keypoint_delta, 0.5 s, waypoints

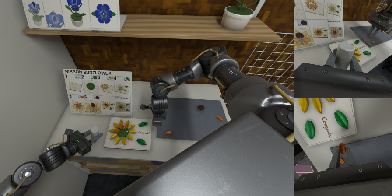R 59 699 367, 1 100 0, 10 0 99, 19. L -255 642 286, 56 42 71, 79 0 -62, 36. Base. Head -29 51. Camera 775, 0 78 62, 100 0 0

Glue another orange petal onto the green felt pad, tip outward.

R367512478500501510496501493 L500500500493500505507500494 B500500500 E501500
